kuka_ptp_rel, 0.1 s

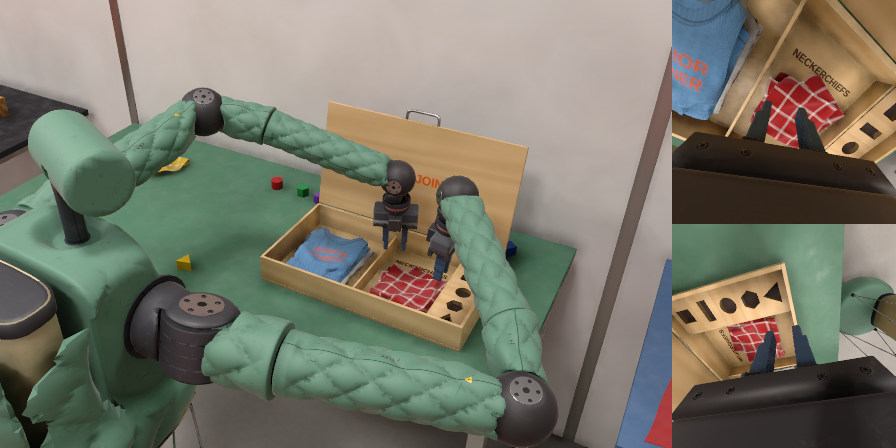R joints 76 76 -66 117 95 -97 -51, 642 -462 203, 0 9 -100, -100 -2 0, 24. L joints 103 -2 -109 77 104 -74 -81, 782 -275 121, 6 2 -100, 40 -92 1, 34. Torso joints 601. Base. Camera -537 -901 1172, 71 43 -56, 52 -85 0

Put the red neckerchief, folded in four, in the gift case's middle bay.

R: PTP_REL {A1 0.05, A2 0.28, A3 0.08, A4 0.00, A5 0.13, A6 -0.09, A7 -0.25}
L: PTP_REL {A1 -0.16, A2 -0.17, A3 -0.28, A4 -0.10, A5 -1.12, A6 0.64, A7 -2.53}
